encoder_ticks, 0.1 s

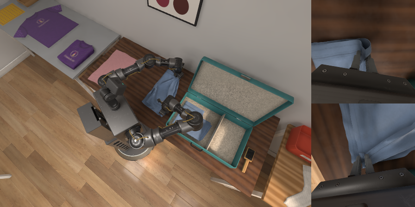R joints 102 19 -108 129 -62 1 85, 372 -91 39, -7 16 -98, 92 39 0, 12. L joints 95 1 -114 43 -70 13 144, 708 141 31, 17 2 -98, 15 -99 0, 16. Torso joints 638. Base. Camera 112 -450 1261, 19 35 -92, 85 -53 -3
3213,2265,819,3519,1343,2064,3020,12,3134,2065,745,2542,1250,2200,3683,16,638,0,0,2048

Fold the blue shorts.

3216,2268,820,3520,1342,2069,3018,39,3134,2058,744,2532,1248,2204,3681,24,638,0,0,2048
